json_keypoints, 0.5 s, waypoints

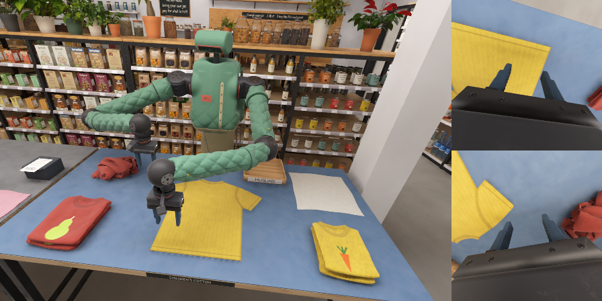R 651 -251 139, 0 -1 -100, 0 -100 1, 61. L 952 -49 117, 0 0 -100, 0 -100 0, 61. Base. Camera 1469 173 711, -87 -6 -49, -9 99 5
{"right": {"points": [651.0, -250.8, 259.3, 650.6, -211.0, 139.1, 650.4, -292.0, 139.5]}, "left": {"points": [952.5, -50.0, 237.0, 952.3, -89.9, 116.8, 952.2, -8.9, 117.2]}, "base": [0.0, 0.0, 0.000]}

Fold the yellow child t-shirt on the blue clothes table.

{"right": {"points": [686.1, -165.0, 175.1, 685.9, -133.1, 55.3, 685.8, -195.2, 54.8]}, "left": {"points": [976.3, -86.0, 167.3, 976.6, -117.1, 47.3, 976.5, -55.0, 47.3]}, "base": [0.1, -0.2, -0.001]}
